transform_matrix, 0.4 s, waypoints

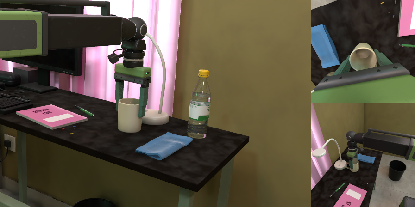R 801 -84 68, 0 0 -100, 4 100 0, 79. Camera -153 -705 419, 84 47 -27, 50 -86 8
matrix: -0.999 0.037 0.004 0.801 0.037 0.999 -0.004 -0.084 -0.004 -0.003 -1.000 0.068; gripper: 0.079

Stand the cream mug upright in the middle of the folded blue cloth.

matrix: -0.999 0.037 0.004 0.801 0.037 0.999 -0.003 -0.084 -0.004 -0.003 -1.000 0.073; gripper: 0.068
